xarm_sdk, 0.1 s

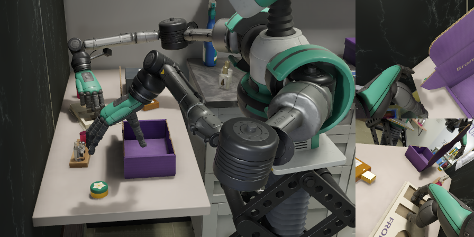R 537 -335 25, -1 0 -100, -37 93 0, 31, tips 15 23 124, 24 70 125, 6 69 125, -10 40 66, -21 39 59. L 456 119 145, -1 0 -100, -100 0 1, 96, tips 15 12 123, 21 -106 124, 4 -106 125, -13 -107 122, -28 -104 102. Base. Camera 430 1051 660, -11 -89 -44, -99 12 2
right.set_servo_cartesian([537.2, -335.3, 25.0, 179.7, -0.8, -158.1])
right.set_gripper_position(275)
right.move_thumb(15.0, 23.5, 124.1)
right.move_index(23.8, 69.7, 124.8)
right.move_middle(6.0, 69.4, 124.8)
right.move_ring(-10.1, 40.1, 65.7)
right.move_little(-21.0, 38.9, 59.2)
left.set_servo_cartesian([456.4, 118.5, 144.6, 179.5, 0.1, -90.0])
left.set_gripper_position(850)
left.move_thumb(15.1, 12.0, 123.1)
left.move_index(21.1, -105.7, 124.2)
left.move_middle(4.0, -106.3, 125.3)
left.move_ring(-12.5, -106.8, 121.6)
left.move_little(-28.2, -104.4, 102.2)
base.move(0.0, 0.0, 0.0)

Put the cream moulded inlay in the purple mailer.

right.set_servo_cartesian([537.3, -335.2, 16.0, 179.8, -0.7, -158.1])
right.set_gripper_position(277)
right.move_thumb(15.1, 23.8, 124.5)
right.move_index(23.8, 69.9, 124.9)
right.move_middle(6.0, 68.9, 124.9)
right.move_ring(-10.1, 40.2, 65.5)
right.move_little(-20.6, 38.9, 59.1)
left.set_servo_cartesian([455.8, 118.4, 144.9, 179.6, 0.1, -90.0])
base.move(0.1, -0.1, 0.0)
